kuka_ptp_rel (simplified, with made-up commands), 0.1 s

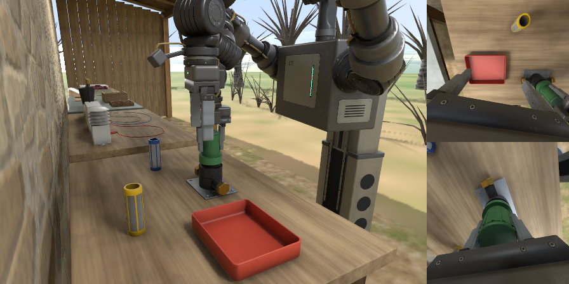R joints 119 -19 -121 82 -53 32 -80, 475 103 135, 0 0 -100, -100 -8 0, 54. L joints 132 33 -132 91 -73 34 140, 553 346 252, 0 0 -100, 0 -100 0, 110. Torso joints 714. Base. Camera 658 880 373, -23 -94 -27, -97 24 0

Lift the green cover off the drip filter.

R: PTP_REL {A1 -0.18, A2 -0.10, A3 0.00, A4 -0.35, A5 -0.24, A6 0.26, A7 -12.96}
R: GRIP(44.4)
L: PTP_REL {A1 -0.07, A2 0.03, A3 0.02, A4 0.07, A5 0.06, A6 -0.09, A7 0.08}
